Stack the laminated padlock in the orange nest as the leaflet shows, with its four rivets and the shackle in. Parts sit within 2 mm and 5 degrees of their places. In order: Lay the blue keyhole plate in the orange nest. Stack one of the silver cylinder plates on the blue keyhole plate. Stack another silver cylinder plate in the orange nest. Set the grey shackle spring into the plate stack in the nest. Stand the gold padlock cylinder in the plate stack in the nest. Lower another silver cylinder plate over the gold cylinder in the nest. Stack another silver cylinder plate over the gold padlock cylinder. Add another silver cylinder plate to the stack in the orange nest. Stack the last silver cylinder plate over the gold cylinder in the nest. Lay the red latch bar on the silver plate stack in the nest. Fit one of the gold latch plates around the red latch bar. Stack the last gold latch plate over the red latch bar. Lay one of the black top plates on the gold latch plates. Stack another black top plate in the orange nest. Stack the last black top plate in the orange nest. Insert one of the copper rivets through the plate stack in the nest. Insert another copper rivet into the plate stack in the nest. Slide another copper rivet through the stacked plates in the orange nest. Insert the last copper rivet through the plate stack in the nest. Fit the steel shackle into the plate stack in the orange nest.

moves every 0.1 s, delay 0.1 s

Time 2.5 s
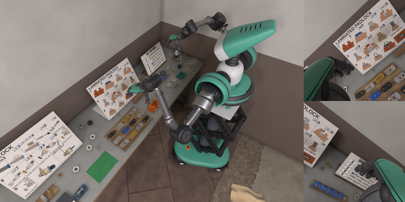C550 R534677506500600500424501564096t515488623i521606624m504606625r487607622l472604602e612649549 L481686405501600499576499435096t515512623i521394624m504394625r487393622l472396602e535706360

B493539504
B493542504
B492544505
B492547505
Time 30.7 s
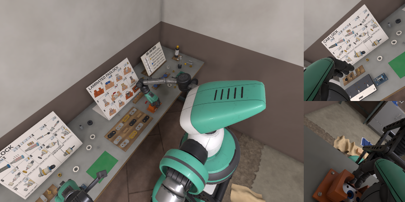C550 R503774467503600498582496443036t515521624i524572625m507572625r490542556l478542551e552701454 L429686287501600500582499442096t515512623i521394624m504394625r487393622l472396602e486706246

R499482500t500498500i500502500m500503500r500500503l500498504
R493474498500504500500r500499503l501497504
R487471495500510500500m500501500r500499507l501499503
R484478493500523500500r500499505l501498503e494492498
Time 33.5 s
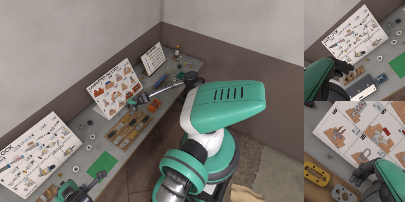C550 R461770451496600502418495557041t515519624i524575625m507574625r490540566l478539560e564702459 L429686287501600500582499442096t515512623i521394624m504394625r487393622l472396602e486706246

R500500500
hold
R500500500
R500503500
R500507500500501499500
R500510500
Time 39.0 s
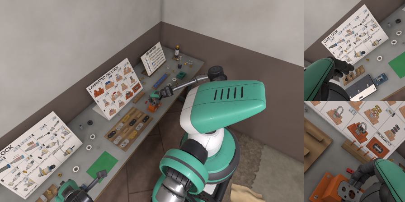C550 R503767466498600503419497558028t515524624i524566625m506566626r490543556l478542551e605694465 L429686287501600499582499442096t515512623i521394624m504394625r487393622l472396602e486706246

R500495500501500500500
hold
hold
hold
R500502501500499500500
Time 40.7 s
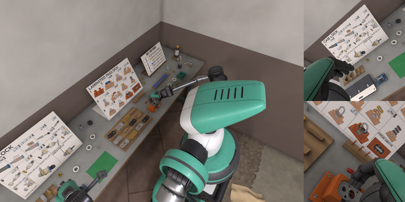C550 R503768466498600504417496556028t515524624i524566625m506566626r490543556l478542551e605695464 L429686287501600500582499442096t515512623i521394624m504394625r487393622l472396602e486706246

R500493500
R500494500
R500496500
hold
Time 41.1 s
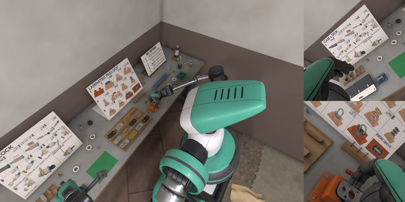C550 R503766466498600504417496556028t515524624i524566625m506566626r490543556l478542551e605694464 L429686287501600500582499442096t515512623i521394624m504394625r487393622l472396602e486706246

hold
R500500500
R500502499
R500503499
R500503500
R500503500
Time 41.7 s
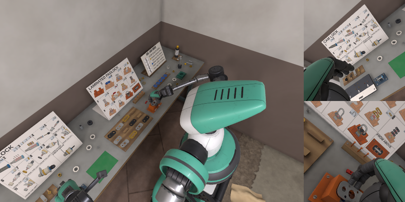C550 R503767466498600504417496556028t515524624i524566625m506566626r490543556l478542551e605694464 L429686287501600500582499442096t515512623i521394624m504394625r487393622l472396602e486706246

R500503500
R500503500
R500503500t500513497i498493498
hold
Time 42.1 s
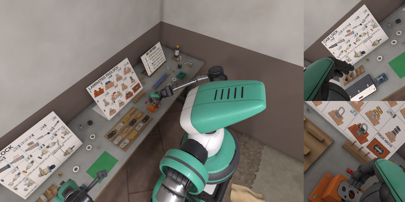C550 R503768466497600504418496556028t515524624i524566625m506566626r490543556l478542551e605695464 L429686287501600500582499442096t515512623i521394624m504394625r487393622l472396602e486706246

hold
hold
R501503500
R501506500
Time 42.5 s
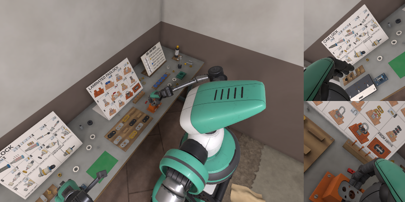C550 R503769466497600504417496556028t515524624i523566625m506566626r490543556l478542551e605695464 L429686287501600500582499442096t515512623i521394624m504394625r487393622l472396602e486706246

R500508500
R500508500e497499501
R500507500
R500506500t500510498i500495499m500495498
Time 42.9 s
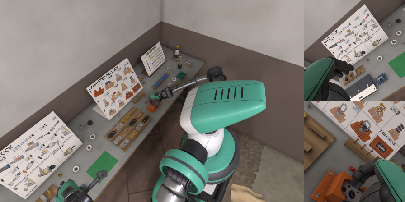C550 R503772466498600504417496556028t515524624i523566625m506566626r490543556l478542551e603695465 L429686287501600499582499442096t515512623i521394624m504394625r487393622l472396602e486706246

R501504500t500503500i500498500m500498500
R501502500t500499500i500501500m500501500
Rt500499500i500501500m500501500
Rt500498500i500502500m500502500
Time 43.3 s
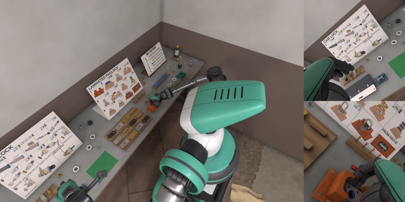C550 R503774466498600504418496556030t515522624i523568626m507567626r490543556l478542551e603696465 L429686287501600500582499442096t515512623i521394624m504394625r487393622l472396602e486706246

Rt500498500i500502500m500502500
Rt500497500i500503500m500503500
Rt500499500
Ri500503500m500504500r500498503l501498502
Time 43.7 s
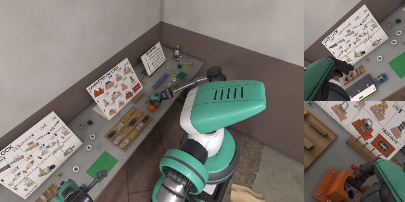C550 R503774466498600504418496556036t515520624i523571626m507571626r490543556l478542551e603696465 L429686287501600500582499442096t515512623i521394624m504394625r487393622l472396602e486706246

Rr500497504l500499503
R500498500m500502499r500498506l501498506
R500493500l500499503
R500487500i501500500r500500503
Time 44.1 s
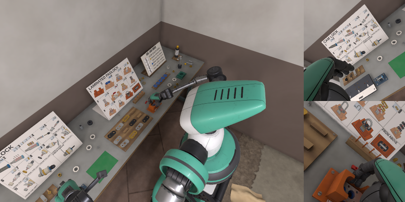C550 R503773466498600504418496556038t515520624i523573626m507573625r490540562l478540556e604695465 L429686287501600500582499442096t515512623i521394624m504394625r487393622l472396602e486706246

R500480500r500500502l500500502
R499476499r500500502
R500477500r500500502
R500480500r500500502l501500502
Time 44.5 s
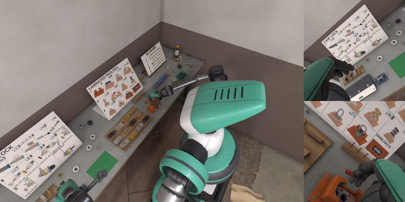C550 R503764466497600504417496556038t515520624i524573626m507573625r490540564l478540558e606693465 L429686287501600500582499442096t515512623i521394624m504394625r487393622l472396602e486706246

R500488500r500500502
R500496500
hold
hold
hold
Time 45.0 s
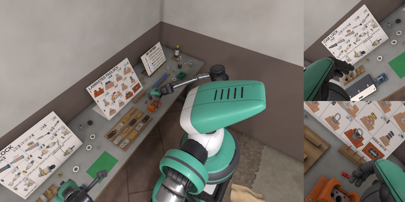C550 R503761466498600504417496556038t515520624i524573626m507573625r490540566l479540559e606692465 L429686287501600500582499442096t515512623i521394624m504394625r487393622l472396602e486706246

Rt500497501i499505501m499495498
Rt500487502i497516502m498481487
Rt500476500i494524500m499473470
Rt501475499i493523498m500478460
Rt501480497i494518496m501490465
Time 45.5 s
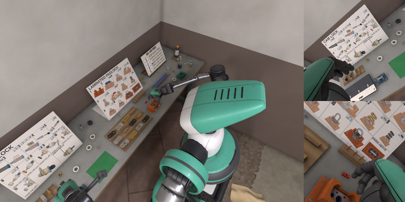C550 R503761466498600504417496556058t515499625i519596626m505546595r490540566l479540559e606692465 L429686287501600500582499442096t515512623i521394624m504394625r487393622l472396602e486706246

Rm501497484
Rm501498493
Rm500499496
Rm500500496
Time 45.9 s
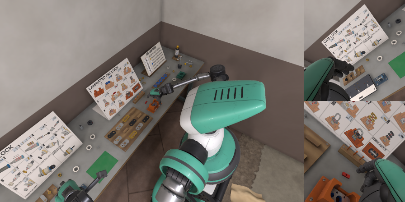C550 R503761466498600504417496556071t515488623i515606624m506543577r490540566l479540559e606692465 L429686287501600500582499442096t515512623i521394624m504394625r487393622l472396602e486706246

hold
R498495499t500510501i500489502
R495488498t500516501i500483502
R487483495500502500500t500515501i500484501
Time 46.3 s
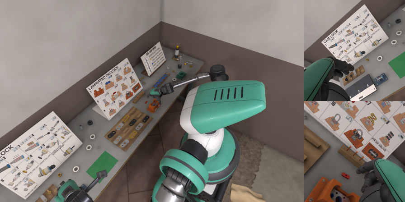C550 R502759466497600504417496556058t516497624i515596625m506543574r490540566l479540559e606692465 L429686287501600500582499442096t515512623i521394624m504394625r487393622l472396602e486706246

R475483492500506500500t500512500i500488500
R462488487499509500500t500513500i500489500e455503504
R453493484499510500500t500514500i500488500e443504501
R448497483500511499500t500512500i500488500
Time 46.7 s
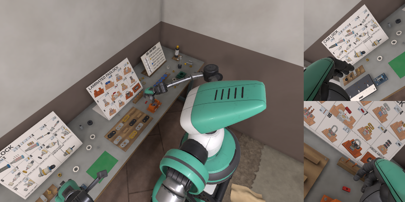C550 R487754461498600502424497565034t515513624i515580626m506543574r490540566l479540559e589693466 L429686287501600499582499442096t515512623i521394624m504394625r487393622l472396602e486706246

R447499482500511499500t500510500i500488500
R447499481499512500500t500508500i500488500
R447500481499512501500t500509500i500494500
R447500482500511501500t500508500i500494500e440503473
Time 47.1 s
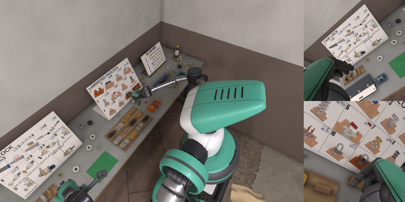C550 R465753453500600501436499577016t515525625i515566626m506543574r490540566l479540559e563696460 L429686287501600499582499442096t515512623i521394624m504394625r487393622l472396602e486706246

R447501482500511500500t500502499i500495499e442500467
R449506483500512500500t500505498i501489497m500500498r500500498l500500499
R453516484500511500500t499500500i500499500m500501500r501500500l500499500
R464526488500509501500t500504500i500497500m500500499r500500499
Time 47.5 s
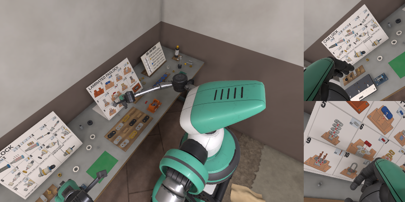C550 R443757446501600500450500586006t515530623i516558624m506544573r490540565l479539559e539698444 L429686287501600499582499442096t515512623i521394624m504394625r487393622l472396602e486706246

R478532493500506501500t501508499i501495499m500500497r500500498l500500498
R489530498500503501500t500499500i500502500m500500501r500500501l500500501
R496524500t499498501i499505501
R500515501t499496501m500500502
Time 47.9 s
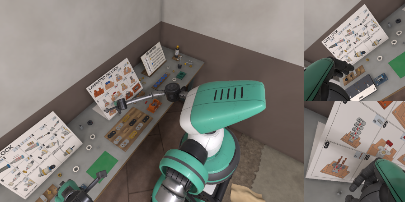C550 R437768444501600499455501589006t515532624i516560625m506544574r490540566l478539559e532703433 L429686287501600499582499442096t515512623i521394624m504394625r487393622l472396602e486706246

R501507501
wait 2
R500500500
hold
R499501500
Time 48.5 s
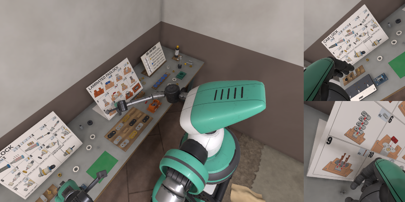C550 R437770444500600500455500589008t515531624i515562625m506544574r490540566l478539560e532704432 L429686287501600500582499442096t515512623i521394624m504394625r487393622l472396602e486706246

R497504501
R496508501
R497511500
R498512500
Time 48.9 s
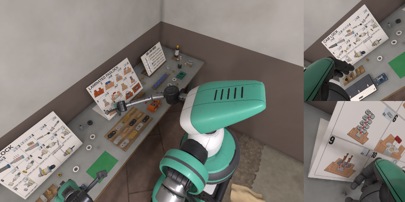C550 R435773444500600500455500589008t515531624i515562625m506544574r490540566l478539560e530706429 L429686287501600500582499442096t515512623i521394624m504394625r487393622l472396602e486706246

R499509500
R500505500
hold
R500501500
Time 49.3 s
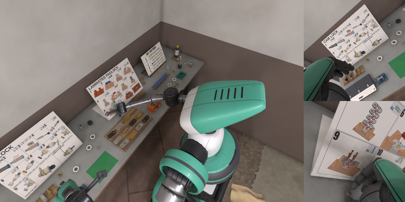C550 R435776444500600500455500589008t515531624i515562625m506544574r490540566l478539560e530707428 L429686287501600500582499442096t515512623i521394624m504394625r487393622l472396602e486706246

Rt500502500i500497500
Rt500505500i501495500
Ri501495500
Rt500504500
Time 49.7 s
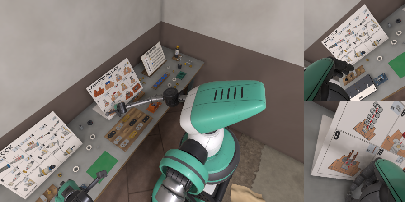C550 R435776444500600500455500589002t515534624i516558626m506544574r490540566l478539560e530707427 L429686287501600500582499442096t515512623i521394624m504394625r487393622l472396602e486706246

Rt500501500r500500499l500500499
Ri500498500m500500499
R501499500r500500498
R501496500t500501500m500500499l501500499
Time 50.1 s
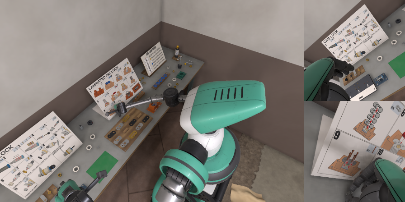C550 R435776444500600500455500589000t515535624i516557626m506544573r490540565l478539559e530707428 L429686287501600500582499442096t515512623i521394624m504394625r487393622l472396602e486706246

R500492501i500498499
R500487501t500502499
R500485500e500490506
R500489500m500500499
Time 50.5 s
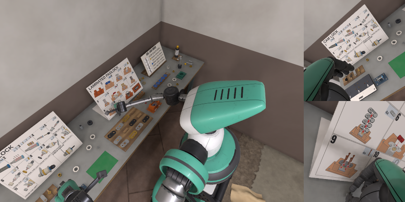C550 R435772445500600500455500589000t515535624i516556625m506544573r490540564l479539558e530704430 L429686287501600500582499442096t515512623i521394624m504394625r487393622l472396602e486706246

Rt500502500
hold
hold
R500492500
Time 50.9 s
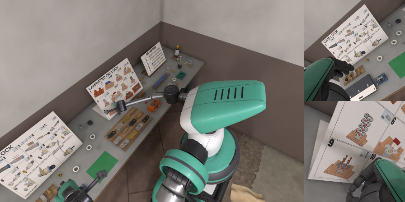C550 R435771445500600500455500589000t515535624i516556625m506544572r490540564l479539558e530704430 L429686287501600500582499442096t515512623i521394624m504394625r487393622l472396602e486706246

R501483500
R505474502
R511470504498501499500
R522469508496501499500
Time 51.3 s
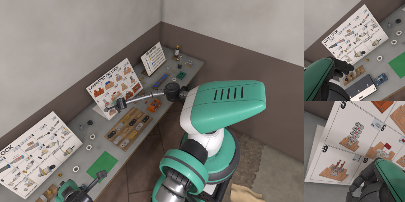C550 R437761445500600499455501589000t515535624i516556625m506544572r490540564l479539558e533700436 L429686287501600500582499442096t515512623i521394624m504394625r487393622l472396602e486706246

R534473511494501499500
R543483515493502498500
R548492516493502498500e541496536
R550499516492501498500e544497533
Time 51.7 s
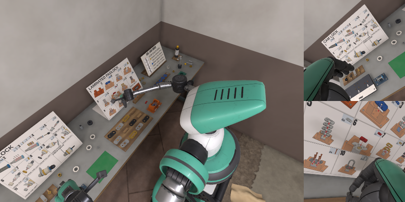C550 R454753450501600490457509590000t515535624i516556625m506544572r490540564l479539558e548698451 L429686287501600500582499442096t515512623i521394624m504394625r487393622l472396602e486706246

R551500516492501498500
R551501516492501497500
R550501517492501497500
R550502517492501498500
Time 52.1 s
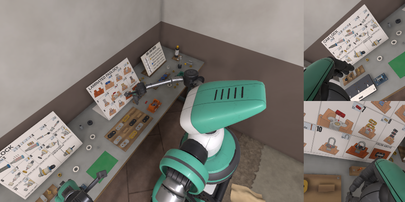C550 R475753456504598480459520589000t515535624i516556625m506544572r490540564l479539558e568697462 L429686287501600500582499442096t515512623i521394624m504394625r487393622l472396602e486706246

R550503516493502498500
R548509515493501498500
R543515514493501498500e541496505
R531522510494501499500
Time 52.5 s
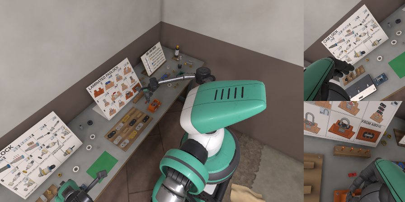C550 R495757462505595470461529587000t515535624i516556625m506544572r490540564l479539558e588697465 L429686287501600500582499442096t515512623i521394624m504394625r487393622l472396602e486706246

R518525506
R509524503499500499500
R504517502
R501508500
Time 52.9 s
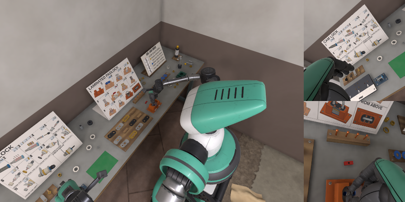C550 R500766464505594467462532587000t515535624i516556625m506544572r490540564l479539558e592698465 L429686287501600500582499442096t515512623i521394624m504394625r487393622l472396602e486706246

hold
R500500500
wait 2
R500501500
R500503499
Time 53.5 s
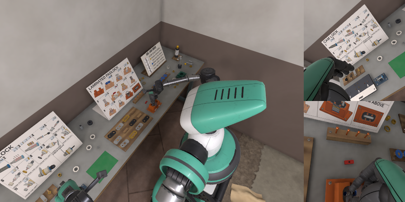C550 R500767464505594467462532587000t515535624i516556625m506544572r490540564l479539558e592699465 L429686287501600500582499442096t515512623i521394624m504394625r487393622l472396602e486706246

R500505499499499500500
R500505499
R500505500500500500500
R500506500
